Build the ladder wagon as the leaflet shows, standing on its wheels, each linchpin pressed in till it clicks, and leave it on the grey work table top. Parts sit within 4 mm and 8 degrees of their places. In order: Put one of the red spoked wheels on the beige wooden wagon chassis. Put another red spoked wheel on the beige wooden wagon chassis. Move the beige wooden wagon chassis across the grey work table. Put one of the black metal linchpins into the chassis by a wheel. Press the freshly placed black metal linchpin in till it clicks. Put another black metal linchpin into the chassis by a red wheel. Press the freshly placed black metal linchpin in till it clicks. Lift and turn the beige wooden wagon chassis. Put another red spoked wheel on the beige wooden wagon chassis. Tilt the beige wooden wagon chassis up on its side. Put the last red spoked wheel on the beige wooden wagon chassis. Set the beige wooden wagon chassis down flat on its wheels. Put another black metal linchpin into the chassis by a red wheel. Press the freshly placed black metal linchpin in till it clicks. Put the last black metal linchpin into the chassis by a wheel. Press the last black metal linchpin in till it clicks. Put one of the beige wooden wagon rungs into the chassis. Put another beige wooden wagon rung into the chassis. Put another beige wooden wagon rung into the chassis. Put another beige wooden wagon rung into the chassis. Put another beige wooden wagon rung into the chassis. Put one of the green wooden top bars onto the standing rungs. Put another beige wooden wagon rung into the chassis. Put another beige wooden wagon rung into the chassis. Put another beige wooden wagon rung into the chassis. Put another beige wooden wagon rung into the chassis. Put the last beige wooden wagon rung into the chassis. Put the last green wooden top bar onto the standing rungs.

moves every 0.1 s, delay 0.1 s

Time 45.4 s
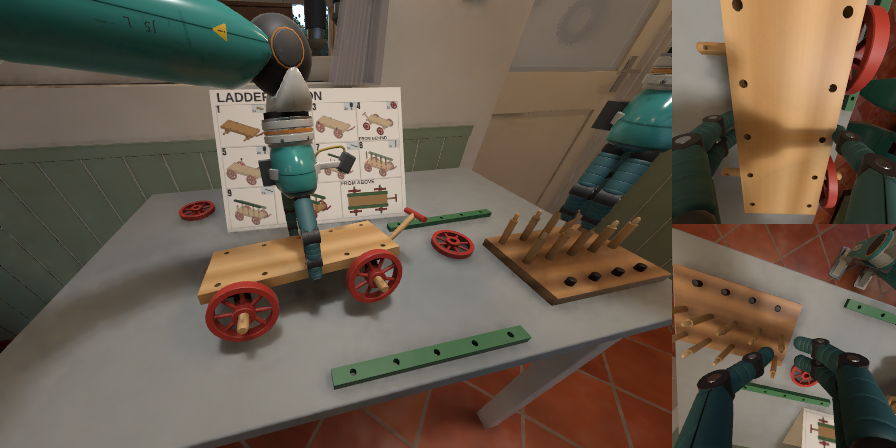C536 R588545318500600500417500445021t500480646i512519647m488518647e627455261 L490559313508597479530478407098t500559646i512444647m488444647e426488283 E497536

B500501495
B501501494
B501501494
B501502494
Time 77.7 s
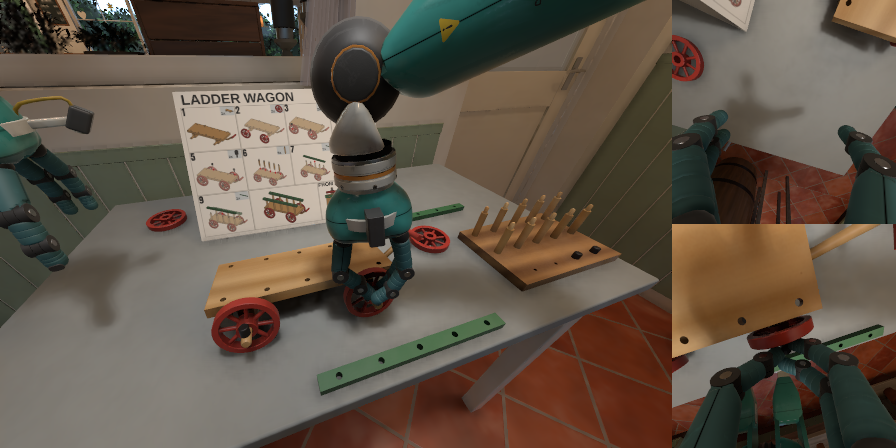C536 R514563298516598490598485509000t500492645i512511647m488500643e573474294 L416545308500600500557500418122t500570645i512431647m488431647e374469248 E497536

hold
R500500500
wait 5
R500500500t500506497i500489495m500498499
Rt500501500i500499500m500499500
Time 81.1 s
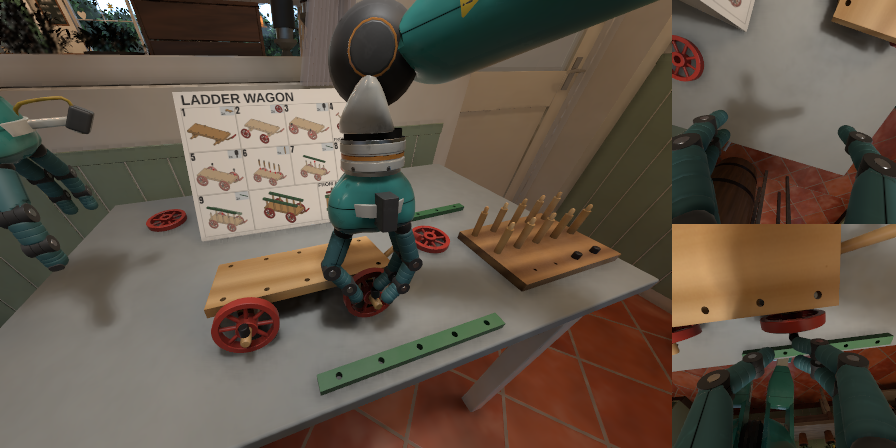C536 R512559295507598482597498525019t500481645i512516645m488518646e577475293 L416545308500600500557500418122t500570645i512431647m488431647e374469248 E497536

R501507498i500503503
R501508498i500504503
R500508498i500505504
R500505499
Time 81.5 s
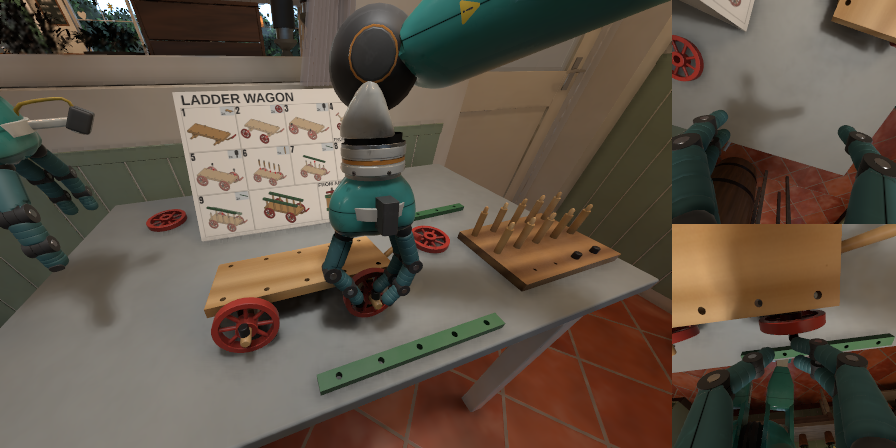C536 R512561295507598482597498525018t500481645i512515645m488518646e577475293 L416545308500600500557500418122t500570645i512431647m488431647e374469248 E497536

Ri500506504
Ri500507504
hold
R500504498i500508504 L501500501500499500500
R497493498 L507500501499493500500
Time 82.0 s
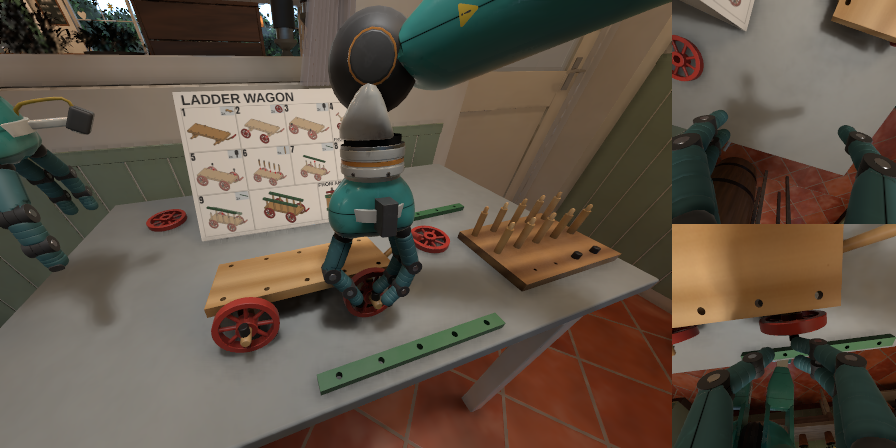C536 R512561295507598482597498525019t500481645i512516646m488518646e577475293 L416545308500600500558500418122t500570645i512431647m488431647e374469248 E497536

R494480499500501500500t500496500i500513503m500504500 L514500502499486500500
R497469502502504500500t500487500i500516500m500513500 L522499504499479500500
R505468504503507500500t500480500i500517498m500520500 L527499504498473500500
R522480508503509501500t500477500i500518498m500523500 L530501504497470500500
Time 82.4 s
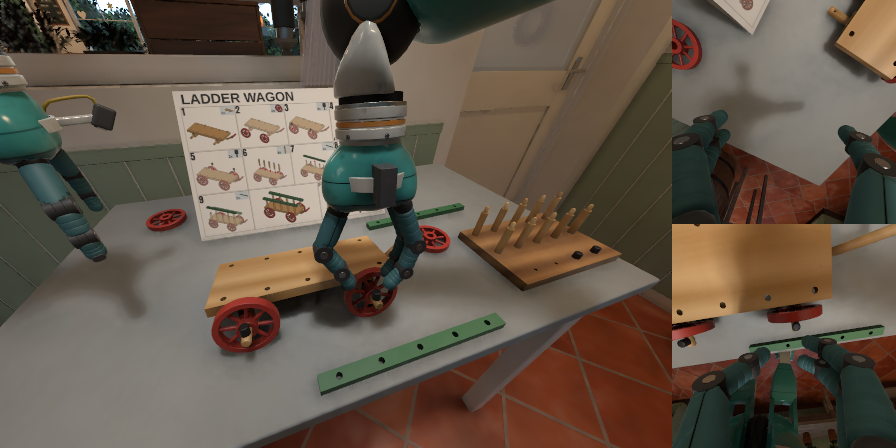C536 R511551296506599484598497520038t500473646i512530649m488525647e578471293 L423545309500600498576499435122t500570645i512431647m488431647e377470252 E497536

R537493512503509501500 L530502504497469500500
R543498513503509500500 L531501504497469500500
R543498513503509500500m500504500e536490485 L531500504497469500500
R542499513503509500500 L530501504497469501500
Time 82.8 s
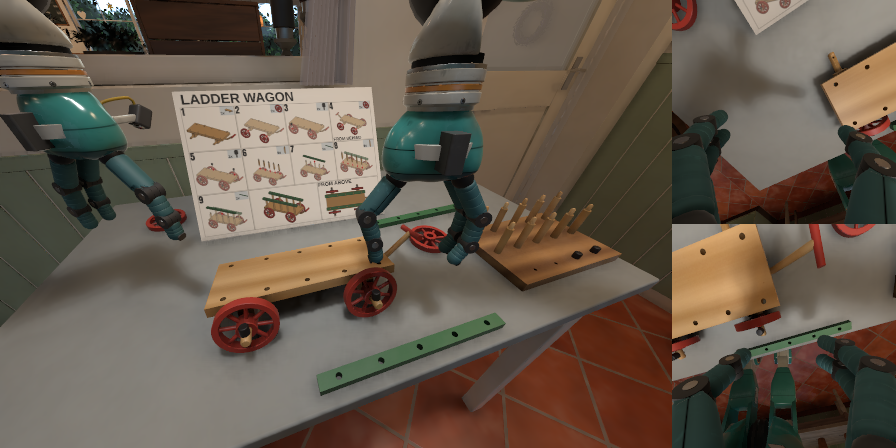C536 R527547301503599488600497506073t500454645i512545647m488544647e592465289 L436545311502600494597497478122t500570645i512431647m488431647e383474260 E497536

R543499513503509500500 L530501504497469502500
R543500513503509500500 L530501504497469502500
R543499514503509500500 L531501504497469502500
R543499513503508500500 L530501504497469502500
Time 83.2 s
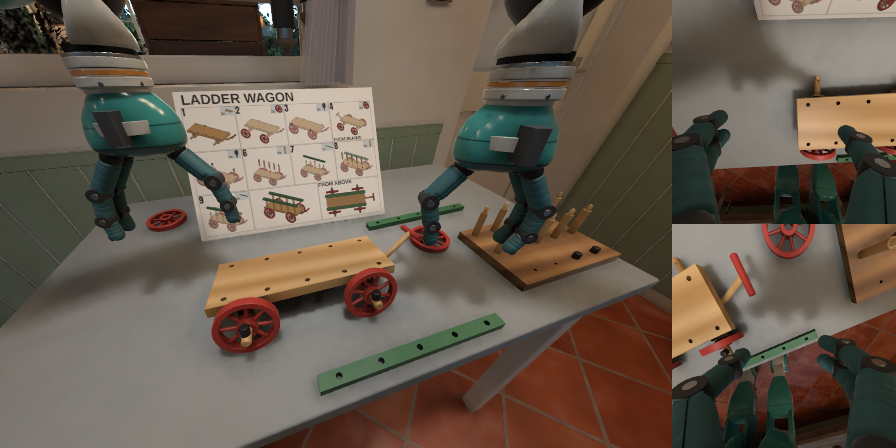C536 R545547307501600493600498492074t500454645i512545647m488545647e607462281 L450546313502600491597500525122t500570645i512431647m488431647e392477268 E497536

R543499513503508500500 L530501504497469502500
R543499513503509500500 L530501503497469502500
R541499513503509500500e519493481 L530500504497469502500
R534499511503507500500 L530500504497469503500
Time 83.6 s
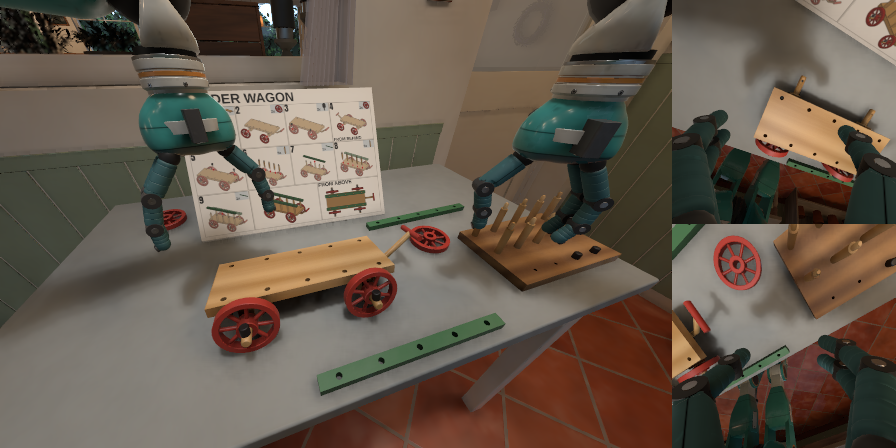C536 R564546313500600497598499479074t500454645i512545647m488545647e618461272 L463546314504599488575505566122t500570645i512431647m488431647e402480275 E497536

R525499508503505500500 L530501504496469504500e526500513
R514500504 L530501504496470504500
L531500504496470504500
L530502504496469504500
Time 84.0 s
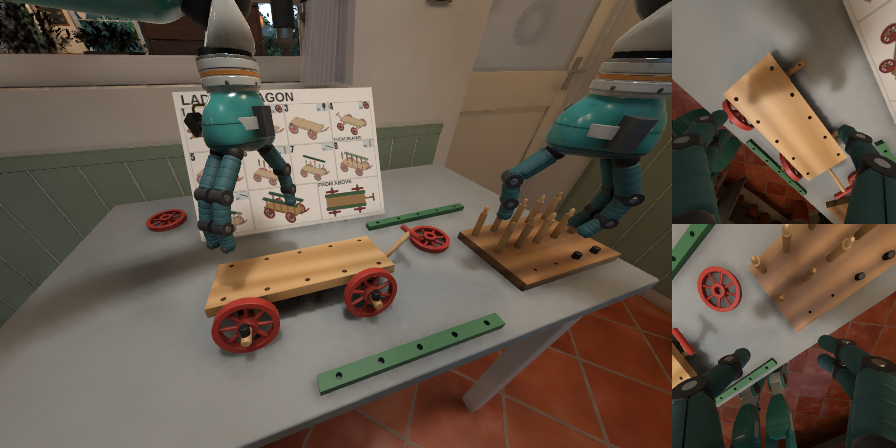C536 R573546316499600500596501473075t500454645i512545647m488545647e623459267 L477546316504599484536513592122t500570645i512431647m488431647e413480281 E497536

L527503504497469504500
L521509501497470504500
L515515499496472504500
L507516498497477503500
